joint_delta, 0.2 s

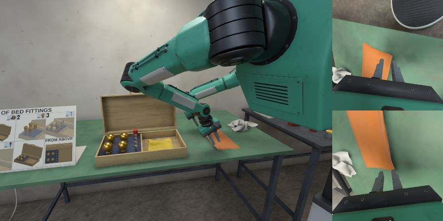R joints 70 0 -105 42 72 -89 62, 681 -102 59, -9 -46 -88, 20 86 -47, 22. L joints 74 20 -118 101 74 -36 72, 434 -43 56, -9 -44 -89, 20 87 -45, 22. Torso joints 783. Base. Camera -210 522 494, 88 -37 -30, -40 -92 -2

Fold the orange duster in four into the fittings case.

R504515505525502504508524 L515490491504501491517523 T499 B500500500
